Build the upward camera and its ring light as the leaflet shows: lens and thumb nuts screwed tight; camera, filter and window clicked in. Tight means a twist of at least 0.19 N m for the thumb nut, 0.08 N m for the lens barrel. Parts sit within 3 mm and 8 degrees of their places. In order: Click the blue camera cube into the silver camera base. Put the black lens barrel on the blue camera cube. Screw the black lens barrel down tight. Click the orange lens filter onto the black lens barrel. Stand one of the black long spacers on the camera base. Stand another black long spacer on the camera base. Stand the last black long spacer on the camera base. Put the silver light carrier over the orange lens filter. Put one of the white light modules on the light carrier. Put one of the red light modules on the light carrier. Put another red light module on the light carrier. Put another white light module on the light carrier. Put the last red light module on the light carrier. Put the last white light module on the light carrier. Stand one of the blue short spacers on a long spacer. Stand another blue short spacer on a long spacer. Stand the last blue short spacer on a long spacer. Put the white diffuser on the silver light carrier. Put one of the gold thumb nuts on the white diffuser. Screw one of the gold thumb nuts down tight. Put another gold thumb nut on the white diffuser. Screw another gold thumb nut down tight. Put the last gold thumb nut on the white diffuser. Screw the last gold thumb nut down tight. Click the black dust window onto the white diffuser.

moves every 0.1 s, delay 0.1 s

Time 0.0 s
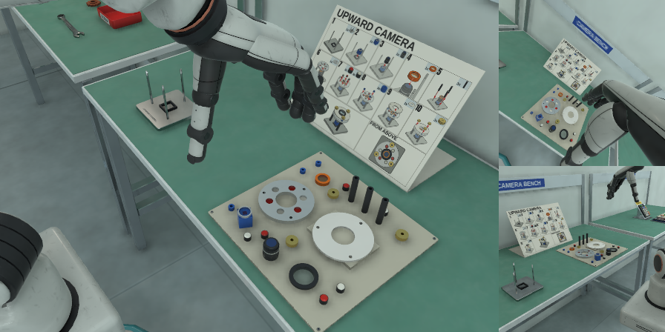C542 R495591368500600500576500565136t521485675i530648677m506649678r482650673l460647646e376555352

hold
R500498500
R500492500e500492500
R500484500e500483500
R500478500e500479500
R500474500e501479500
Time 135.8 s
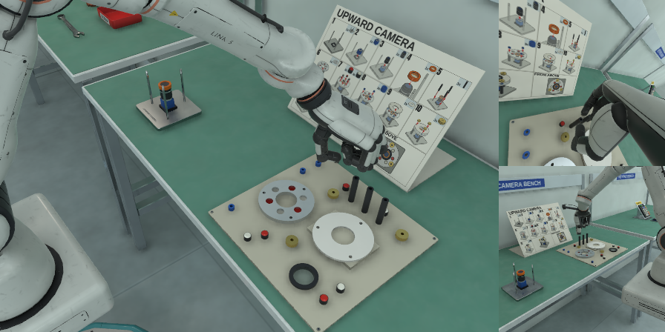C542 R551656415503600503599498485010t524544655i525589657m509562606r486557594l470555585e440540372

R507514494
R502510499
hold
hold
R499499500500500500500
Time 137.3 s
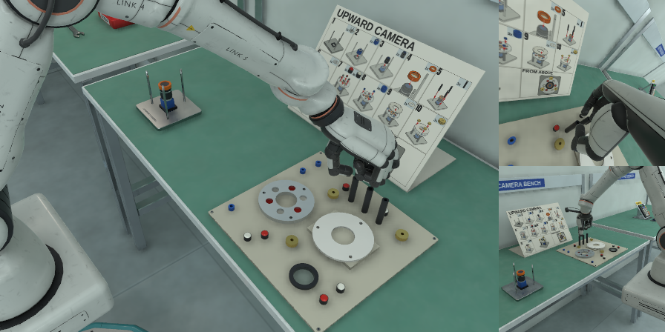C542 R555661413504600503599496484010t524544655i525589657m509562606r486557594l470555585e442541373

R495515502499500500500
R496516501
R499511500
R499505499
hold
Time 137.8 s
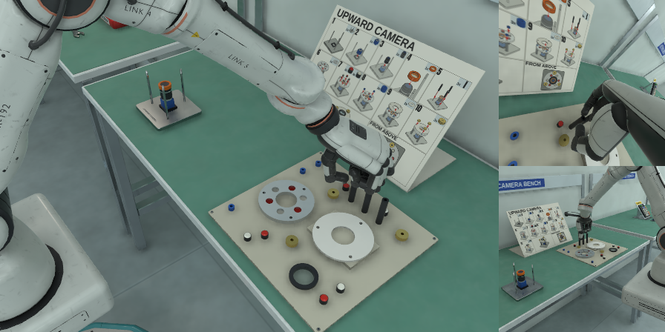C542 R554667414504600502599497484010t524544655i525589657m509562606r486557594l470555585e445544375

hold
hold
Rt500503500i500497500
Rt500505500i500495500
Ri500495500
Rt500503500i501494500
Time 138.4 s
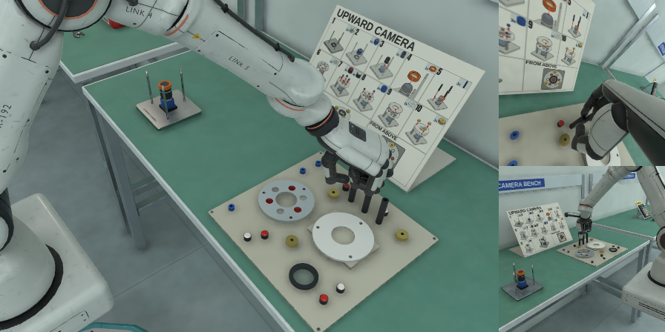C542 R554667414504600502599496484005t524547655i525586657m509562606r486557594l470555585e444543374

Rt500502500i501494500
Rt500503500i501494500
Rt500499499i500499499
Rt500502498i500497497m500500497r500500497l500500498
Rt501503498m500499495r500500496l501500496
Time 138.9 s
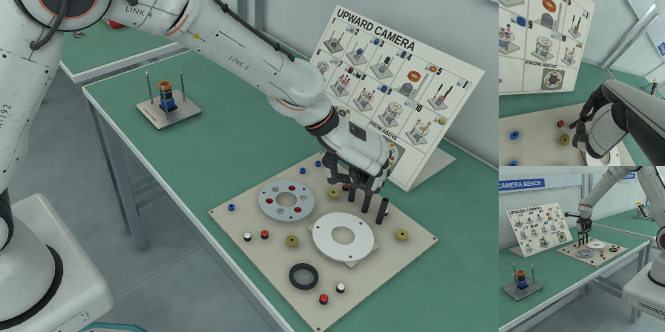C542 R554667414504600502599496484002t524548655i526581657m509562606r486557594l470555585e444543374

Rt501504499i501496499r500500496l501501496
Rm500500495r500500496l501501496
Rm500500495r500500496l501501496
Rm500500496r500500496
R499498500m500500496r500501496l500501497
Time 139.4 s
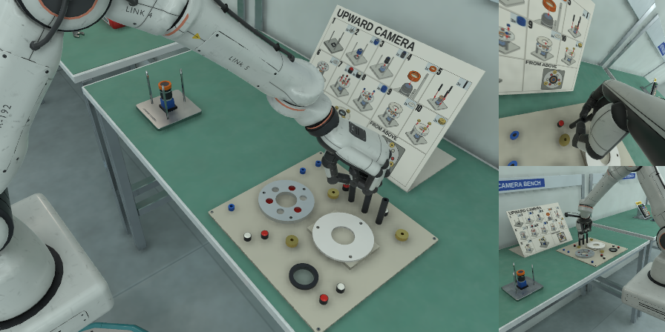C542 R554667414504600502599496484000t525549655i526580657m509561597r486557587l470557578e444543374

R500493500
R499486500m500501497r499501497l500501498
R498479500
R495477502i500497498m500502498r499502498l500501499
R486481509
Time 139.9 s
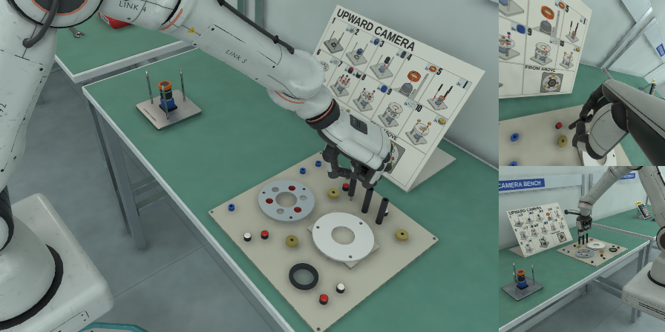C542 R553661414504600503599496484001t525549655i526580657m509562593r486558583l469558575e441541373

R475487516
R466489522
R459489527
R456490529500499501500
R456491529
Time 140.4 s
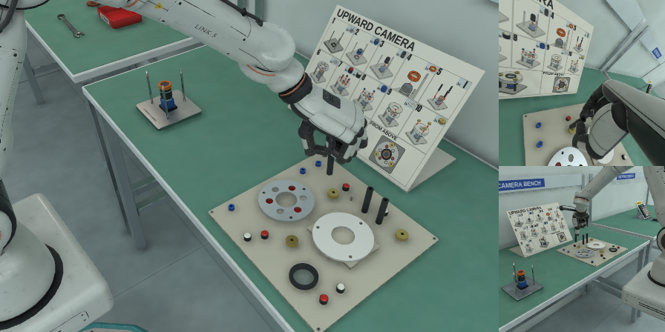C542 R537654425505600503599495484001t525549655i526580657m510564592r485560582l469559574e429535374

R454490529
R454490529
R455490529500499501500
R455490530
R455490529
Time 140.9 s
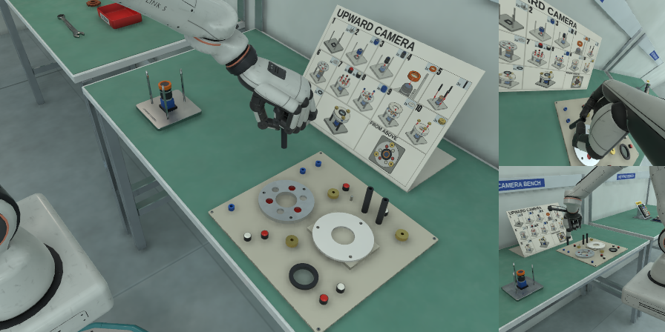C542 R512648442506600503599495485001t525549655i526580657m510564592r485560582l469559574e417532374

R455490529
R455490529500499502500
R455490530
R456490529
R455490529
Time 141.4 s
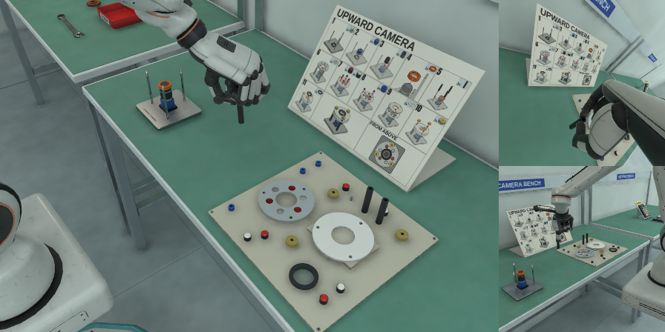C542 R488643458505600503599495485001t525549655i526580657m510564592r485560582l469559574e410531377

R455491529
R455491529500499501500
R456490528
R456490529501499502500
R456490529
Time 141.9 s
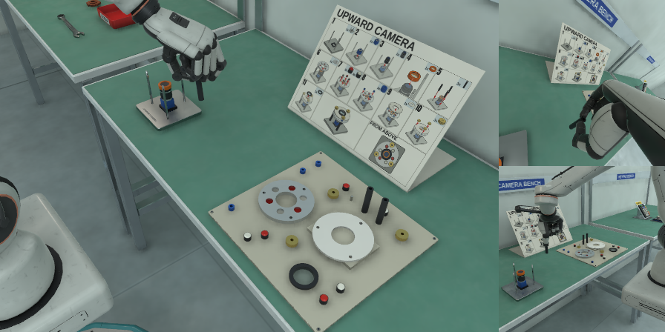C542 R464638474506600502599495486001t525549655i526580657m510564592r485560582l469559574e404532382

R457491528
R463493524500499501500
R472499518
R482507511
R491513505
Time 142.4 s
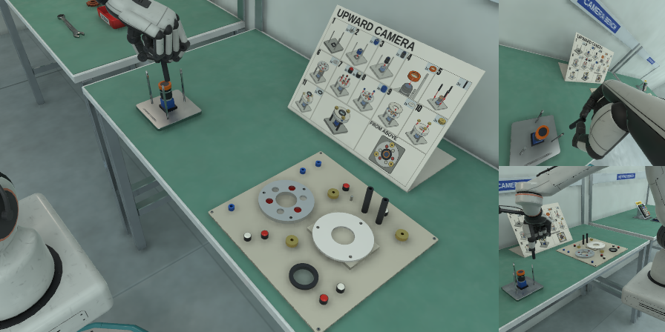C542 R444635488505600503599495487001t525549655i526580657m510564592r485560582l469559574e400536390

R497510501
hold
hold
hold
hold
